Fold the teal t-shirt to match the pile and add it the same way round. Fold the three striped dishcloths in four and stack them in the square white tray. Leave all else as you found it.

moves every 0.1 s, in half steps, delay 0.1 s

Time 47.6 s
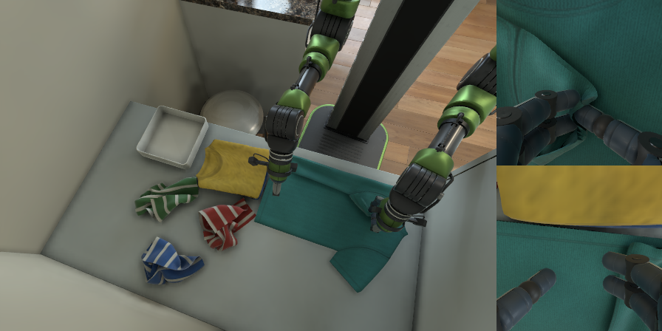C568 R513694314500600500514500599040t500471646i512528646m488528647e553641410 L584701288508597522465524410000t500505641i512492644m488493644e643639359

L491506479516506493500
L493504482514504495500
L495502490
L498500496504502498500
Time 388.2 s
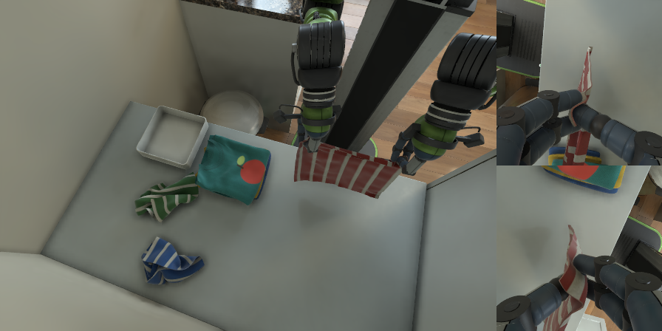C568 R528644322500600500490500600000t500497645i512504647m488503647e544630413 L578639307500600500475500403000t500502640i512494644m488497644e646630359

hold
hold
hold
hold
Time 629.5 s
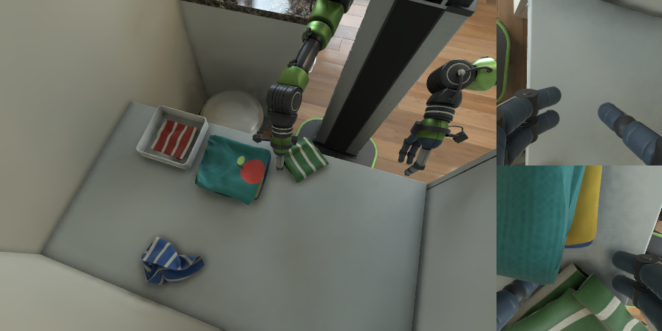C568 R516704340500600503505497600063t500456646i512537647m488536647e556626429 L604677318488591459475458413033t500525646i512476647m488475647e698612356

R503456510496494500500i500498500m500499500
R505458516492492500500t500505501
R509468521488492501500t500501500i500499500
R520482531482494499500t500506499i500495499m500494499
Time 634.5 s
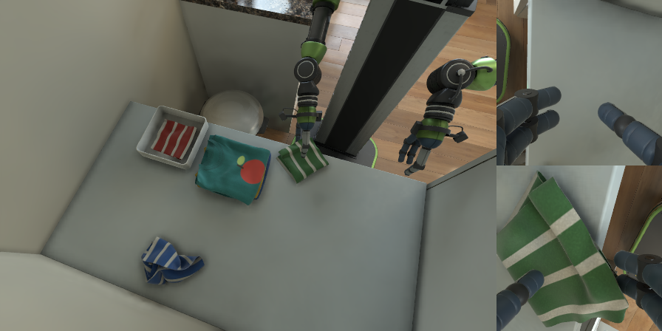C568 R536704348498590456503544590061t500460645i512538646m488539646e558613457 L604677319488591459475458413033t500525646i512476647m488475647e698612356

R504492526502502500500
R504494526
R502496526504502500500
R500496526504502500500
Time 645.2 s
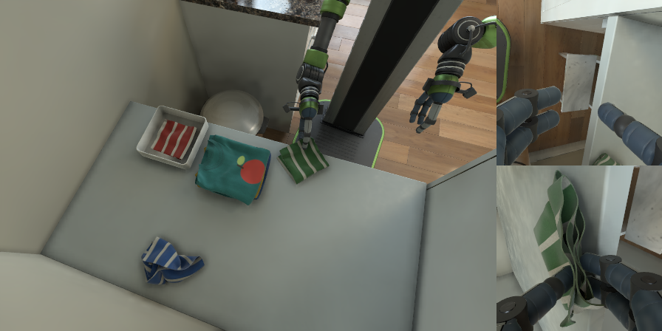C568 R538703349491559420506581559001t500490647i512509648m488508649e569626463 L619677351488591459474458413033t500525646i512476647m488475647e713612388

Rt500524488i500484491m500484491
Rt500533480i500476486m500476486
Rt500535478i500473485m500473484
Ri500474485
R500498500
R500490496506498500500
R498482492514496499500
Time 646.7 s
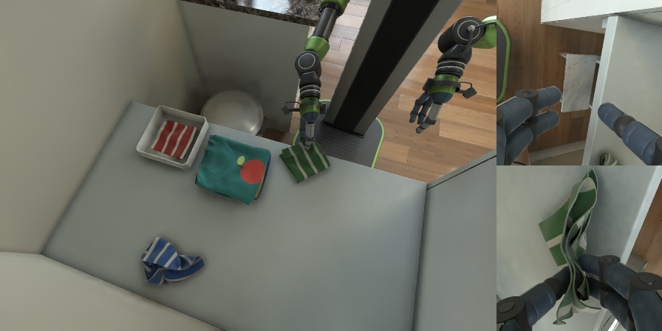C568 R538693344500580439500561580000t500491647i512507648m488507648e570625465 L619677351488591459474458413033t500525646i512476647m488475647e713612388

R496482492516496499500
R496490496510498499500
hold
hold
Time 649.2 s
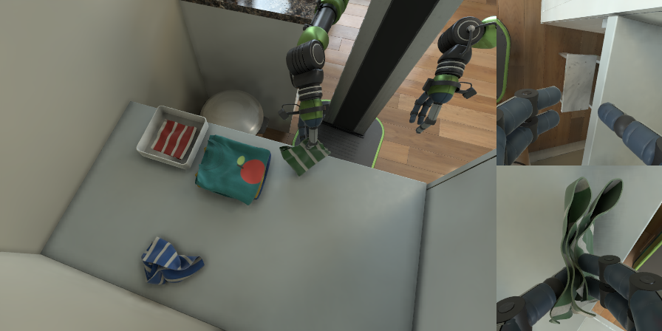C568 R535676337506594467484534593000t500491646i512507648m488507648e564629451 L619677351488591459474458413033t500525646i512476647m488475647e714612388

R492430502522486505500
R492430502522486505500
R490432507520486505500
R491434513518486505500
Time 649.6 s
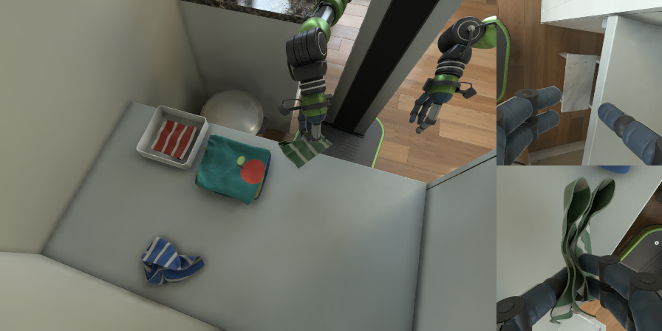C568 R534665337505598479476522595000t500491646i512508648m488507648e561630444 L619677351488591459474458413033t500525646i512476647m488475647e713612388

R489438521516486505500
R492440529514486503500
R492444533514486503500
R494456530512490503500
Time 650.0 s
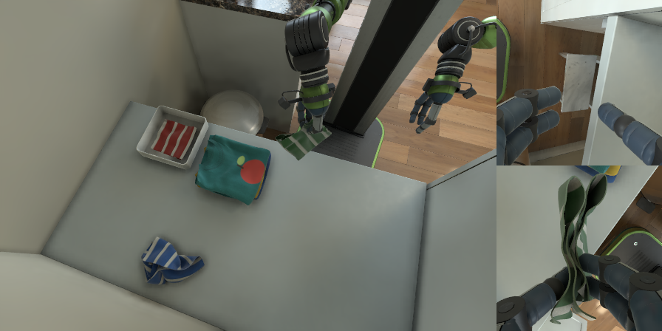C568 R533656340504599488468513594000t500491646i512508648m488507648e558631438 L619677351488591459474458413033t500525646i512476647m488475647e713612388

R495466524508492504500
R497480516
hold
R498496504502498500500
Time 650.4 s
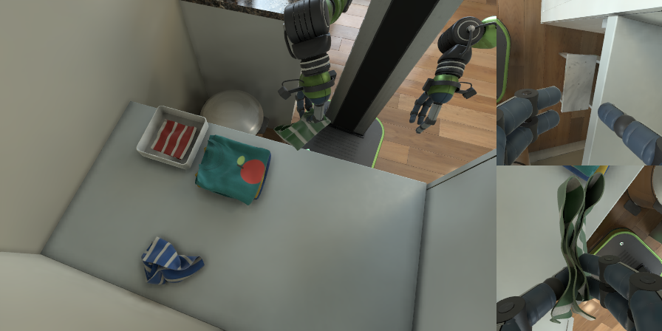C568 R532650344502600493464507593000t500491646i512508648m488507648e557631435 L619677351488591459474458413033t500525646i512476647m488475647e713612388

hold
hold
hold
hold
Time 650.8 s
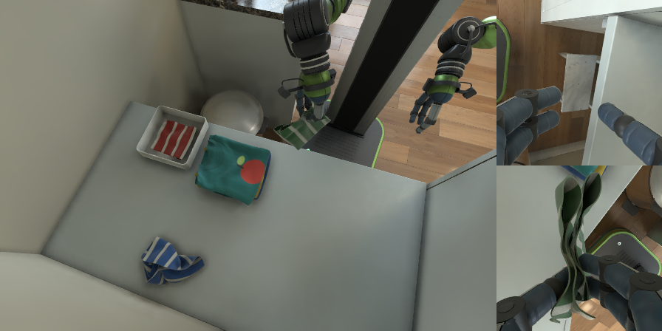C568 R532649344503600494463507593000t500491646i512508648m488507648e557631435 L619677351488591459474458413033t500525646i512476647m488475647e714612388

B503500500
B513500500
B527500500
B541500500
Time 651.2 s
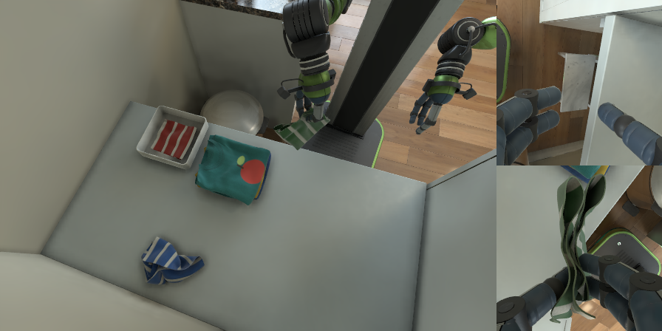C568 R531649342502600493463507593000t500491646i512508648m488507648e556631433 L618677349488590459474457413033t500525646i512476647m488475647e713612387

B550500500
B554500500
B553500500
B547500500
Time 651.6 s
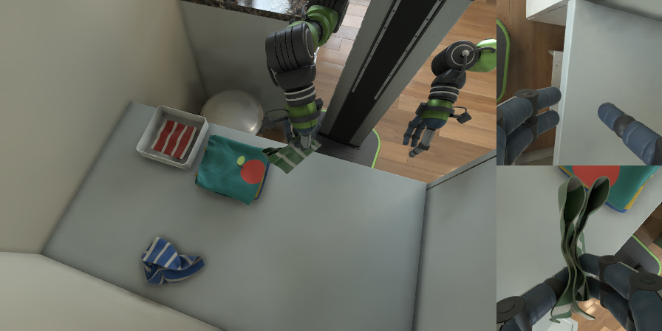C568 R522650322503600494463506593000t500491646i512508648m488507648e548631416 L609677329488591460474458413033t500525646i512476647m488475647e705612370

B537500500
B523500500
hold
hold
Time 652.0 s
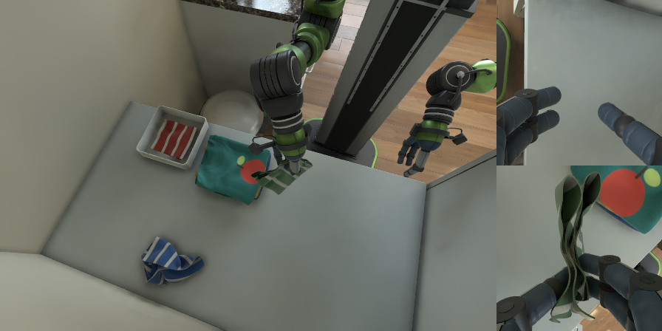C568 R516650310503600494463506593000t500491646i512508648m488507648e541631402 L603677317488591460474458413033t500525646i512476647m488475647e698612354

hold
hold
hold
hold
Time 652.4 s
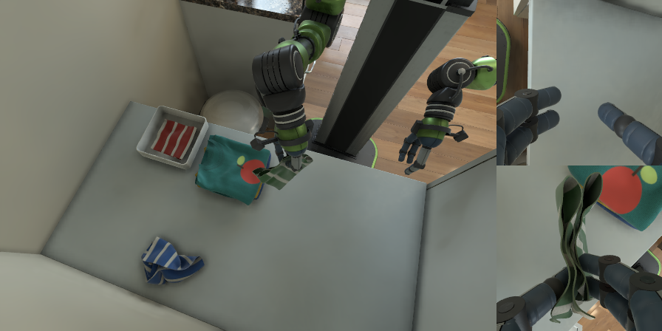C568 R517649312502600494463507593000t500491646i512508648m488507648e541631402 L604677319488590459474457413033t500525646i512476647m488475647e698612355

hold
hold
hold
hold
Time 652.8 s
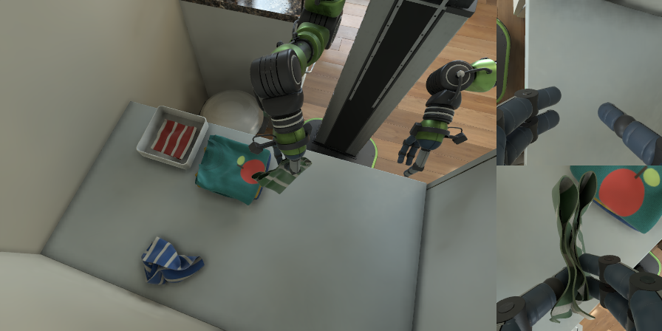C568 R516649310503600494463506593000t500491646i512508648m488507648e541631402 L603677318488591460474458413033t500525646i512476647m488475647e698612355

hold
hold
hold
hold
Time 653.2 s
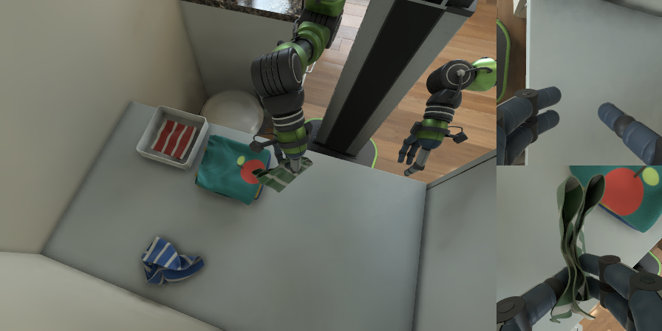C568 R516649311503600494463507593000t500491646i512508648m488507648e541631402 L603677318488591459474458413033t500525646i512476647m488475647e698612355

hold
hold
hold
hold
hold
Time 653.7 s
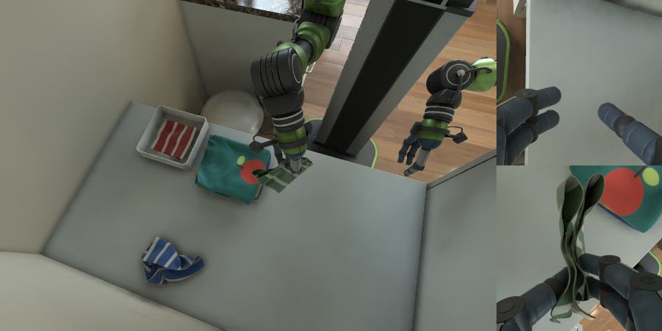C568 R516649311503600494463507593000t500491646i512508648m488507648e541631402 L603677318488591459474458413033t500525646i512476647m488475647e698612355

hold
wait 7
R494498506
R487498515498500502500
R472496528496498502500
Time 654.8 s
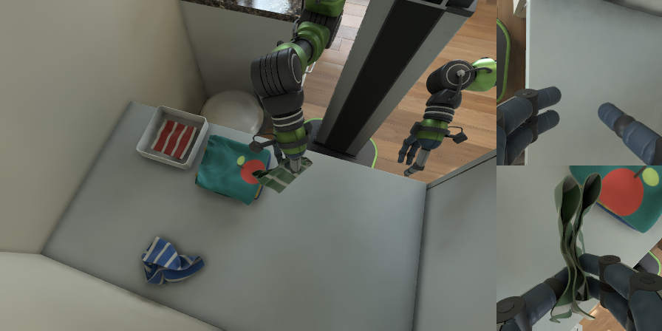C568 R516649311503600494463507593000t500491646i512508648m488507648e541631402 L603677318488591459474458413033t500525646i512476647m488475647e698612355

R456496541494496504500
R441494552494496504500
R429494558494496506500
R421494559494496506500
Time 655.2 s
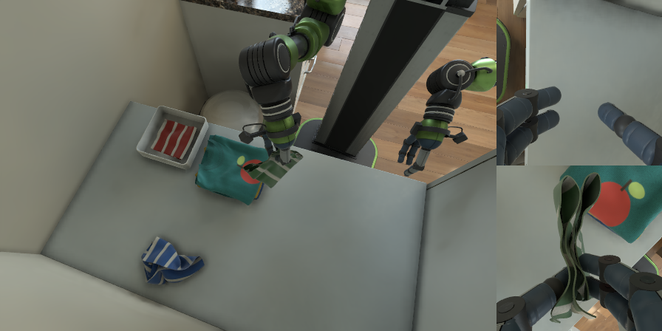C568 R509649317501600491461508592000t500491646i512508648m488507648e542631404 L603677318488591459474458413033t500525646i512476647m488475647e698612355

R417496557492494506500
R415498555492494506500
R413500551490492505500
R411500547490492505500
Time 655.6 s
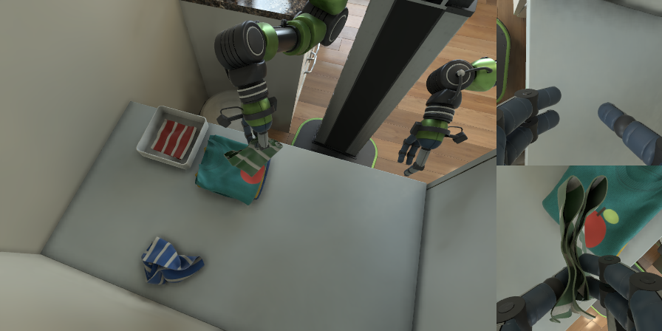C568 R496648325498599487458511590000t500491646i512508648m488507648e544631405 L603677318488591459474458413033t500525646i512476647m488475647e698612355

R408500545488492505500
R408500543488494505500
R406500544488494505500
R406500544490494505500
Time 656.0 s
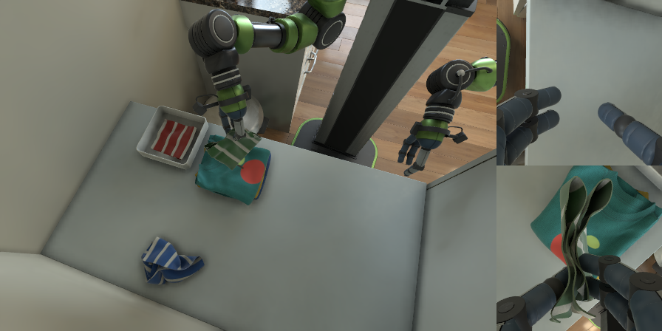C568 R482648332497598480455516588000t500491646i512508648m488507648e542631403 L603677318488591459474458413033t500525646i512476647m488475647e698612355

R406502544490492505500
R406502542490492503500
R408504541490492503500
R408508541492492500500
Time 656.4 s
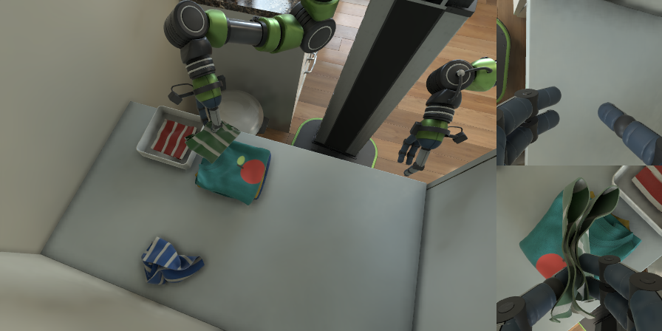C568 R468649338496597475451520585000t500491646i512508648m488507648e535630400 L603677318488591459474458413033t500525646i512476647m488475647e698612355

R410514541494494500500
R410518541496494498500
R412524539496492498500m500473485
R416526537
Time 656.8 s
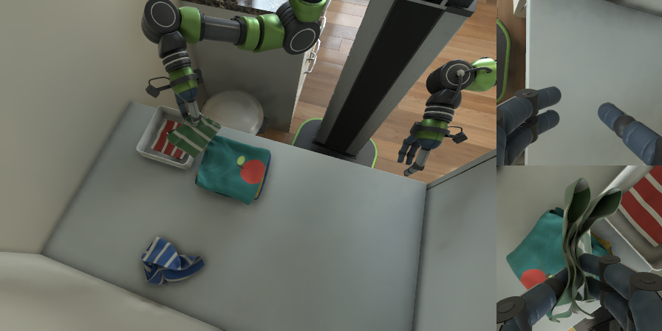C568 R454651344498596471448524582000t500491646i512508648m488507648e525629398 L603677318488591459474458413033t500525646i512476647m488475647e698612355

R426526534496494498500
R441520527
R459514520498496498500
hold
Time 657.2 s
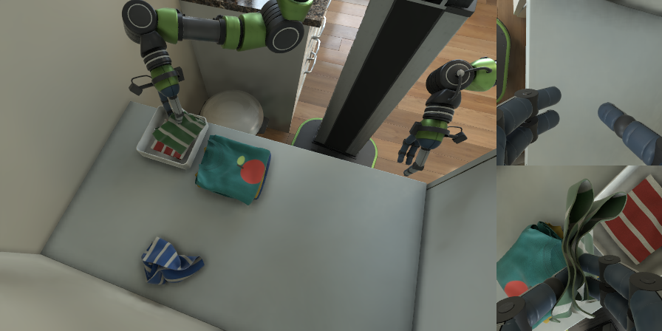C568 R442655349500595469446526580000t500491646i512508648m488507648e515627397 L603677318488591459474458413033t500525646i512476647m488475647e698612355

hold
hold
hold
R502500502500500502500
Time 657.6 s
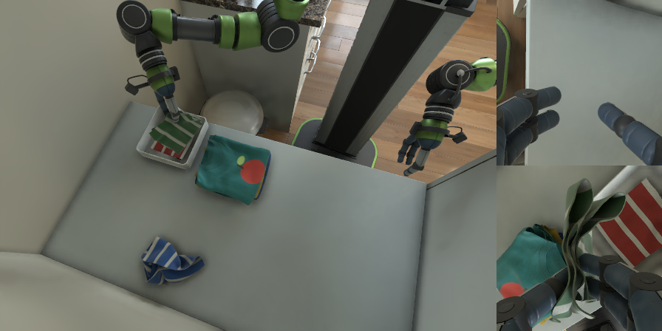C568 R440656349501595469445526579000t500491646i512508648m488507648e513626397 L603677318488591459474458413033t500525646i512476647m488475647e698612355

hold
hold
hold
hold
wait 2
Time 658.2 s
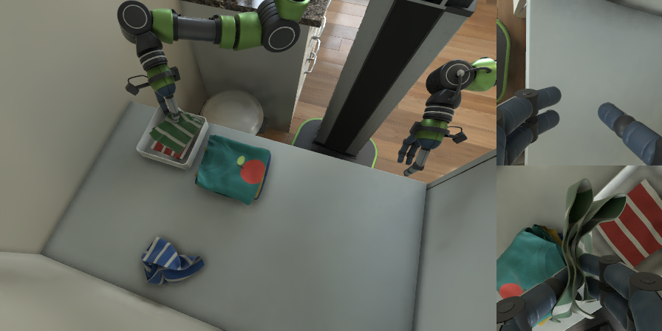C568 R440656349500595469445526579000t500491646i512508648m488507648e513626397 L603677318488591459474458413033t500525646i512476647m488475647e698612355

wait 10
R500498502
R498500502
R496504502500498498500
R494508502500496498500
R490512503502494498500
R488516505502494498500
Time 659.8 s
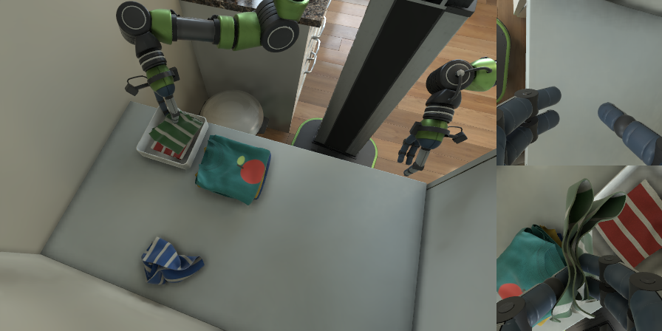C568 R440657350501595469444526579000t500491646i512508648m488507648e512626397 L603677318488591459474458413033t500525646i512476647m488475647e698612355

R486520505502492498500
R486524505502490498500
R486528505502490498500
R486532505504490496500
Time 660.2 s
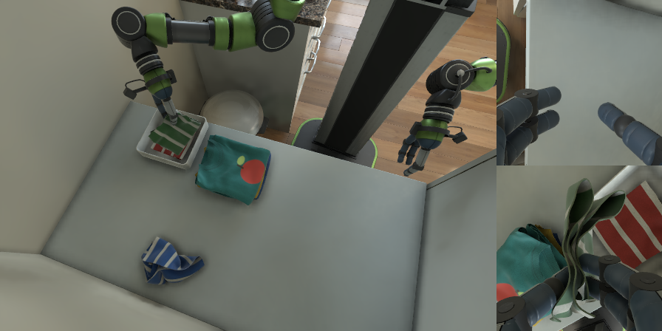C568 R437660350503595470442526577000t500491646i512508648m488507648e509625397 L603677318488591459474458413033t500525646i512476647m488475647e698612355

R488532505504490496500
R492534504504488496500
R494534502504490496500
R498536502506490496500
